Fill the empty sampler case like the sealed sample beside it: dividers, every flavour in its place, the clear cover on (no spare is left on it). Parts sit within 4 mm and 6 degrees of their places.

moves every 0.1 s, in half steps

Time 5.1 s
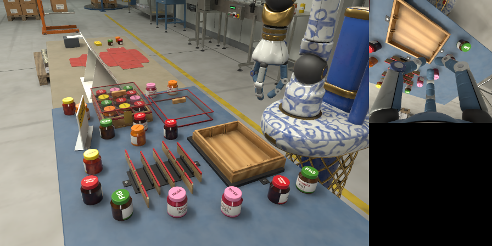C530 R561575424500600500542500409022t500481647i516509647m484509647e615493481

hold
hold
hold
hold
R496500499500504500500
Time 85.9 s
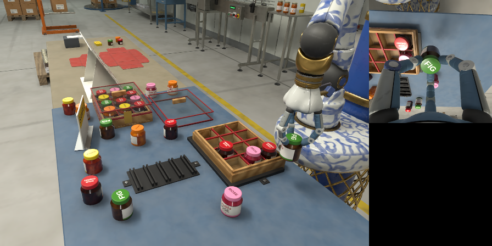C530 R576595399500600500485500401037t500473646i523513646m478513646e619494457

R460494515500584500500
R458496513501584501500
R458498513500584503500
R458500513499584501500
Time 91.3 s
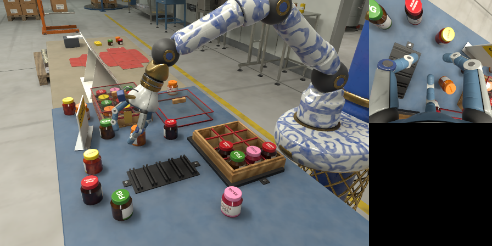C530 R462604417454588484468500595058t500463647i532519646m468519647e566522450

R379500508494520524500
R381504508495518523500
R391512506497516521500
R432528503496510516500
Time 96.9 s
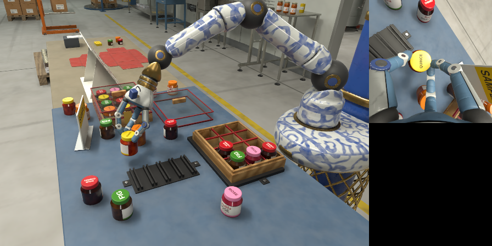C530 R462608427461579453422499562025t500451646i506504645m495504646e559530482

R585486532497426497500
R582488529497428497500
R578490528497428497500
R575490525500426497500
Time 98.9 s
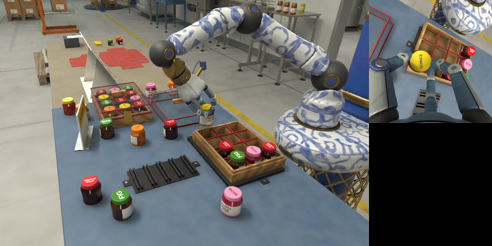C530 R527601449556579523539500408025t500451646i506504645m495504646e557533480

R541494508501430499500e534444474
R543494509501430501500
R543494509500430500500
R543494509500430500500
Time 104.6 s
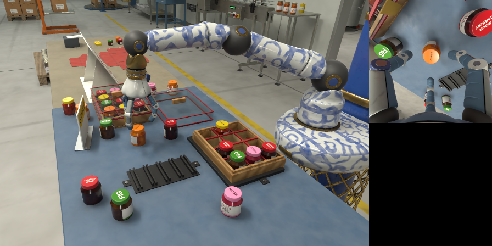C530 R466611450493600499570504428081t500451647i542524647m458524647e548551474

R502534504t500508500i493496500m507496500
R502538504t500512500i490494500m510494500
R500534503t500512500i490494500m510494500
R500522500t500503499i496498499m504498499
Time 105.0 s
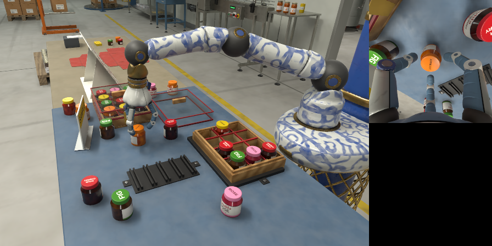C530 R466619451494600499570504428059t500463647i533519647m467519647e547553476

R500512500t500509498i488493497m512493497
R500504500t500503500i497498500m503498500
Rt500507499i492496498m507496498
Rt500499501i502501501m498501501
hold
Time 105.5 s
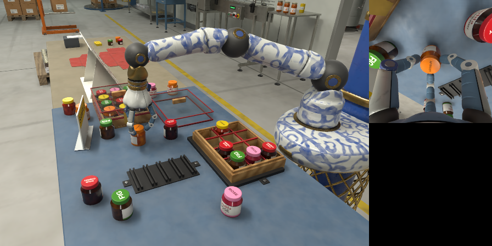C530 R466620451493600499570504428046t500468646i526515646m473515645e547553477

Rt500501501i500500501m500500501
Rt500504501i497498501m503498501
Rt500505500
Rt500505500i496498500m504498500
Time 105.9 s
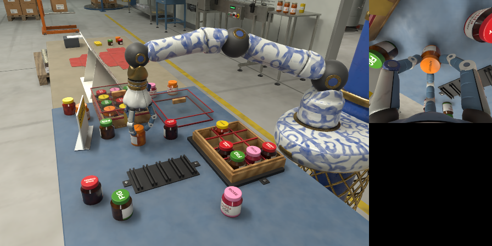C530 R466620451493600499570504428042t500471647i525514647m475514647e547553477

Rt500506500i495497500m505497500
Rt500501500i499500500
Rt500504499i496497499m504498499
Rt500510496i489493495m511494495
Rt500513495i485491493m514492493
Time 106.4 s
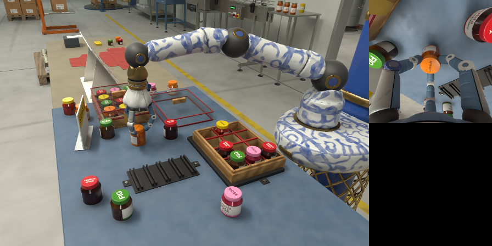C530 R466620451493600499570504428038t500473647i524514647m477513647e547553477

hold
R500494500
R500470500
R503442500500502500500
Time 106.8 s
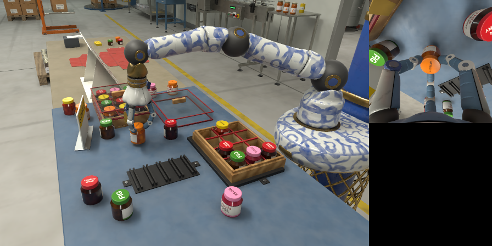C530 R466616451493600499570504428037t500473647i523514647m478513646e547552476

R510412498500508500500
R522394493500518500500t500512495i485491493e520452499
R553408486500540500500t500514494i483490492m515490492
R583438481500564500500t500515494i482489491m517489491
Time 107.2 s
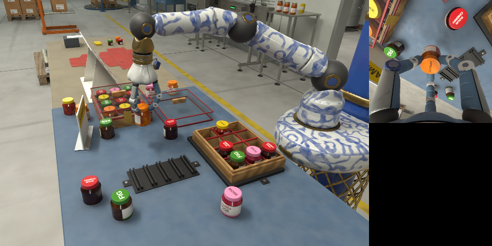C530 R474597449493600501553504415037t500473646i523514646m478513646e552541477

R601470476499576499500t500516494i481488491m518489491
R606490472499582499500
R604500473499582499500e560428514
R604500473499582499500
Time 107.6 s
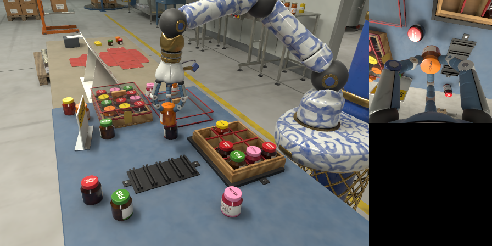C530 R496595443494600504496504400037t500473646i523513646m478513646e566522484

R605500474499584499500
R605500474497584497500
R604500473497582497500
R604500473499582499500
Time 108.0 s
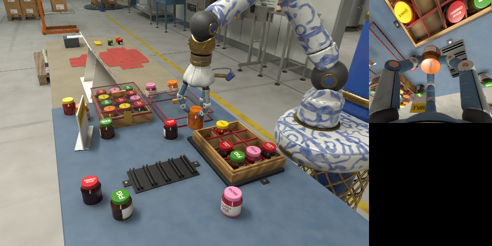C530 R518595438497600506440503420037t500473646i523513646m478513646e581508480

R605498471500582497500e569454469
R605498471500584497500e572458468
R605500474499584499500
R601506473499580499500
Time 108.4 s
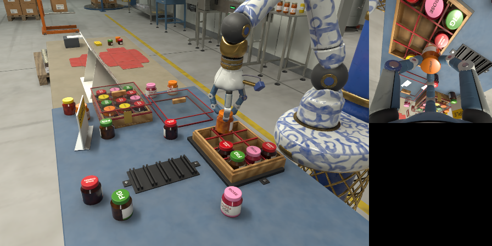C530 R540595432501600506405502469037t500473646i523513646m478513646e597499472

R588522475499570499500
R567538483499556499500
R538544491499532499500
R514540497499510499500
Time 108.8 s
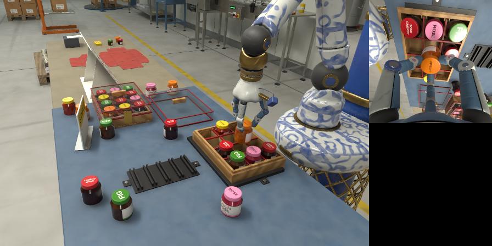C530 R552603429503600505400503502037t500473646i523513646m478513646e605496467

R501528499
R499514499499500499500
R500504500
hold
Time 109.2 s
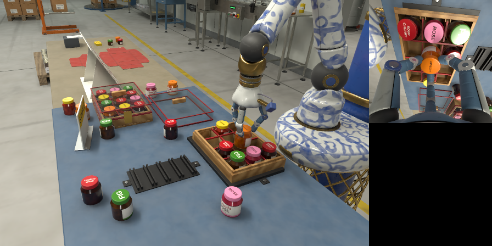C530 R552606429504600504400504502037t500473646i523513646m478513646e601497468

hold
hold
R500510500497500500500m517488491
R499522501
R499530501497500500500
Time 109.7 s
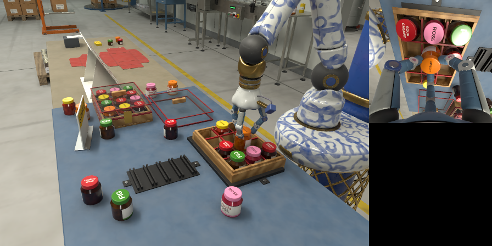C530 R552609429504600503400504502037t500473647i523513646m478513646e600497468

R500534500
R500534500
R500530500
R501522501
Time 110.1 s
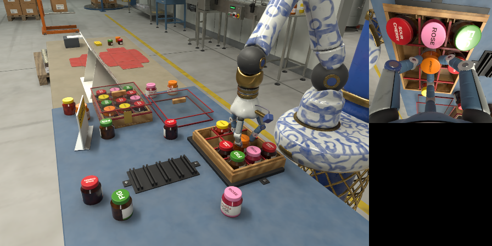C530 R552615429504600503400504502037t500473647i523513646m477513646e594500469

R500510500
R500502500
hold
hold
Rt500512496i486491494m513491494
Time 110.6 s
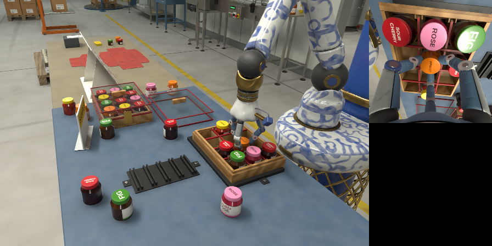C530 R552618429504600503400504502037t500473647i523513646m477513646e593500469

R500496500t500504498i495497498m505497498
R500492500t500499500i501500500m499500500
R497486500t500499500i501501500m499501500e507498507
R491472498497504500500t500499500i501501500m499501500e515496508
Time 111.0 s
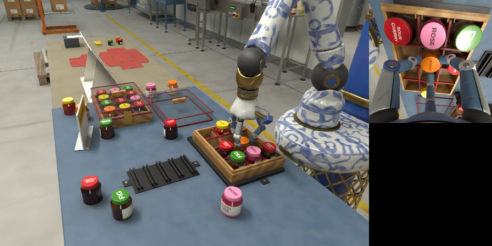C530 R552616429503600502400503502041t500471647i524514647m476514646e594500469

R480458492494508500500t500498500i502501500m498501500e516494506
R445462480490520502500t500495500i505503500m495503500e488504510
R409474469483532504500t500492500i507504500m493504500
R391486463479538505500
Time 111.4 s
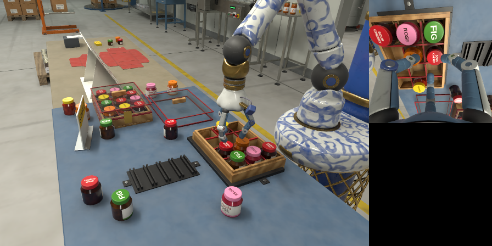C530 R537608423502600492402503519052t500465647i529517647m471517646e591501471

R388490463478540507500i504502500
R389492461478540510500m498501500
R389494461478540512500
R388496460479540514500e453532492
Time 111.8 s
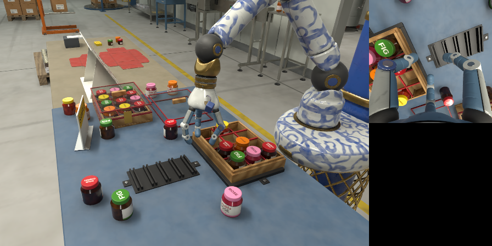C530 R514607415491597478412503547058t500463647i532518647m468518646e579508471

R388496460481542515500e455534486
R388496460481542518500e461532478
R389494458482540519500e465530468
R389494458484540521500e466530458
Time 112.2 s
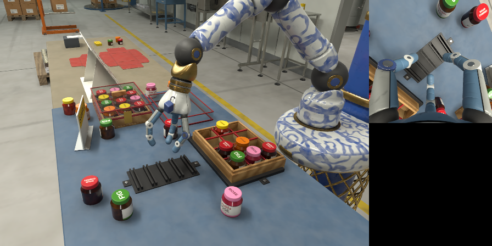C530 R489605406474592471429502571058t500463647i532519647m468518646e570516467

R389496458485540522500e468534449
R390494457487540523500e472538439
R389494456488542525500e473542429
R389496456488542525500e474550419
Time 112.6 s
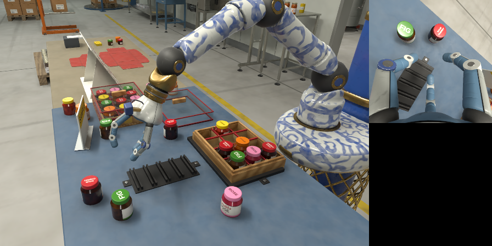C530 R465604397452584474453501588058t500463647i532519647m468518646e563525454

R389498456491540524500e473566411
R399504459494536524500e475578412
R413512461495532523500e478586423
R448524474498520514500
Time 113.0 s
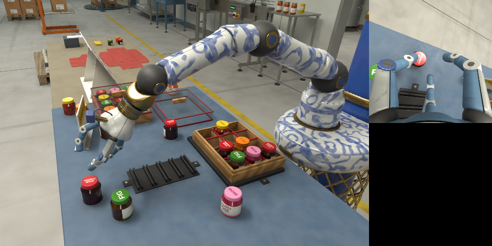C530 R445606389436575484476501597058t500463647i532519647m468518646e557541438

R481534491500508508500
R497526500
R501514499
R501508499
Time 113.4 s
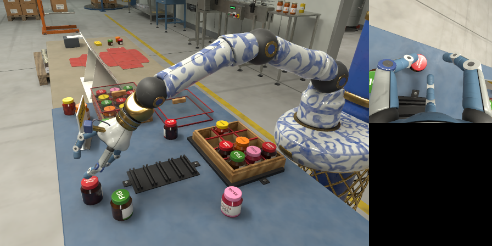C530 R444611388434574485478500597058t500463647i532519647m468518646e556546434

R500502500
hold
hold
Rt500489500i494497500m505497501
Rt500485501i496498502m504498502
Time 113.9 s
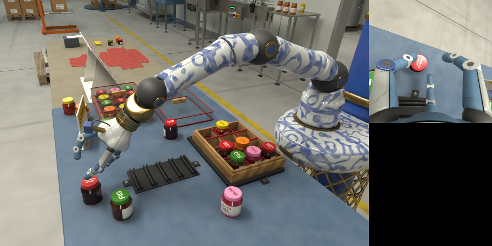C530 R444611389434574485478500597058t500458647i530517647m470517647e556546434

Rt500486500i496498501
Rt500488499i496497501m504497501
Rt500492499i494497500m506497500
Ri494497500m506496500
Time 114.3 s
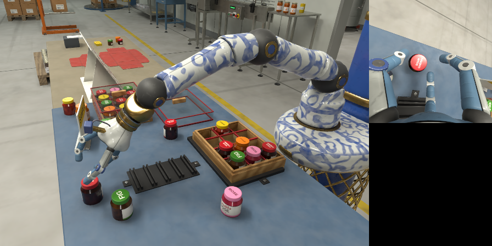C530 R444611389434574485478500597060t500443647i525514648m475514648e556546434

Ri494496499m507496499
Ri494496499m507496499
Ri494496499m507496498
Ri494497499
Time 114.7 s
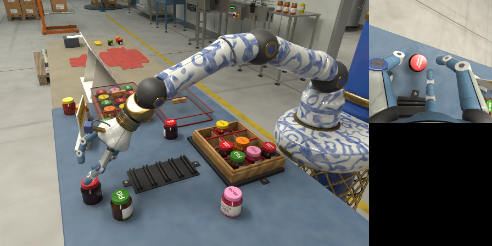C530 R444611389434574485478500597050t500442647i518510647m483510647e556546434

hold
hold
R500518503
R499536504
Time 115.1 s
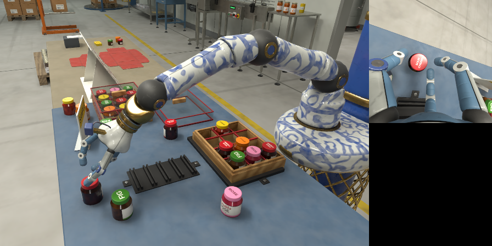C530 R444613389434574485478500597046t500442647i515509647m484509646e556546434

R499540501m501500500
R499532501
R501522501
R501512501
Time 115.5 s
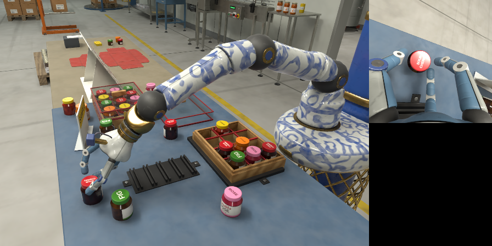C530 R444620389434574485478500597046t500442647i515509647m485509646e555549433

R500504500
hold
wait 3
Rt500505500i498498500m502499500
Rt500507500i496497500m504498500
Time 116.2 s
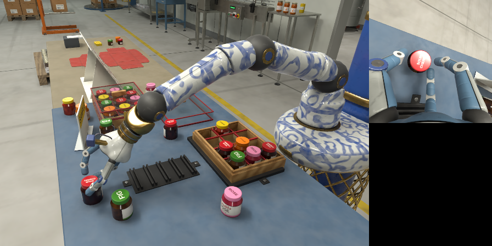C530 R444620389434574485478500597045t500443647i515509647m485509646e555550433

Ri496497500
Rt500505500i495497500m504497500
Rt500505500i495498500m504497500
Rt500501500i495498500m504497500
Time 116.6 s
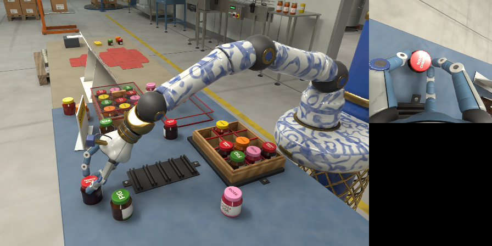C530 R444620389434574485478500597033t500449647i510505647m490506647e555550433

Ri495497500m504497500
Rt500499500i495497500m504497500
Ri499499499m505497500
Rt500508499i492495494m507496495
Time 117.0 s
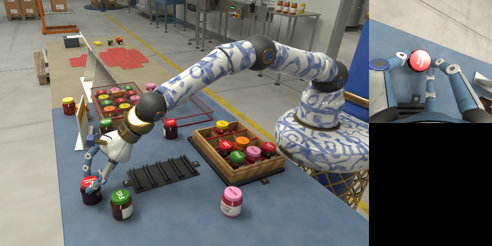C530 R444620389434574485478500597030t500448647i507504648m493504648e555550433

Rt500516498i484491488m515492489
Rt500522497i478487483m520488483
R501494501t500520497i479488484
R504472501500498500500t500520497i478487484
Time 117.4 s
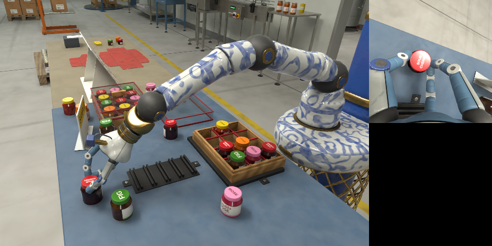C530 R444620389434574485478500597025t500450646i505503646m495503646e555549433

R510446507500494500500
R541434524499478499500m520489485
R573438542499460499500
R597454554499448499500i479488484
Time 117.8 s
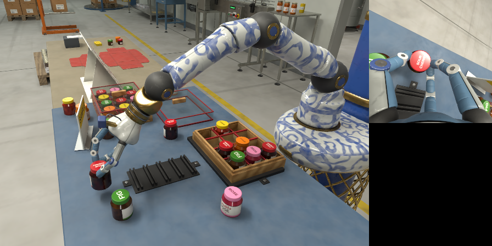C530 R449610392436574478467500594025t500450646i505503646m494503646e559533444

R606472553500442497500
R607484552500440497500e518468673
R609488553500438497500
R607486555499436499500
